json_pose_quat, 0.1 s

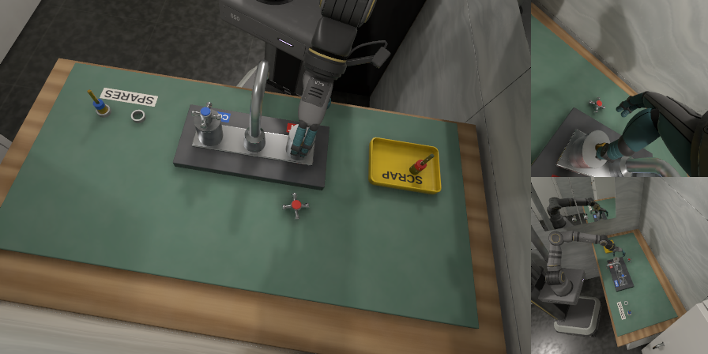R 458 307 141, 0 0 -100, 99 15 0, 64, tips 13 1 105, 20 77 105, 6 77 105. Base. Camera 752 372 616, -35 -16 -92, -53 85 5
{"arm": {"position": [0.458, 0.307, 0.141], "rotation": [0.000, -0.650, -0.760, 0.000], "gripper": 0.064, "thumb": [0.013, 0.001, 0.105], "index": [0.020, 0.077, 0.105], "middle": [0.006, 0.077, 0.105]}, "base": [0.000, 0.000, 0.000]}

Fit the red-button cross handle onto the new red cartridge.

{"arm": {"position": [0.513, 0.336, 0.107], "rotation": [0.000, -0.714, -0.700, -0.002], "thumb": [0.013, 0.000, 0.105], "index": [0.020, 0.078, 0.105], "middle": [0.006, 0.078, 0.105]}}
